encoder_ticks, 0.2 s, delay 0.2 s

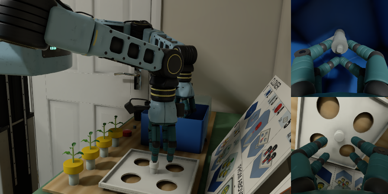R joints 91 47 -106 95 -91 74 124, 497 -221 941, 0 0 -100, -25 97 0, 43, tips 19 -30 131, 19 29 131, -19 29 131, -19 -29 131. L joints 87 17 -102 73 -88 77 -163, 534 64 942, 0 0 -100, -79 62 0, 22, tips 18 19 130, 19 -19 130, -19 -5 127, -19 6 127. Torso joints 762. Base. Camera 554 -832 1219, -16 96 -22, 99 17 3
3079,2585,843,3130,1011,2895,3456,43,19,-30,131,19,29,131,-19,29,131,-19,-29,131,3043,2247,885,2874,1041,2921,194,22,18,19,130,19,-19,130,-19,-5,127,-19,6,127,762,0,0,2048

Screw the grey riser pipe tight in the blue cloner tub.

3076,2584,841,3129,1009,2891,3456,43,19,-30,131,19,30,132,-19,30,132,-19,-30,132,3051,2260,875,2900,1045,2916,415,26,18,23,130,19,-22,130,-19,-8,127,-19,9,127,765,0,0,2048
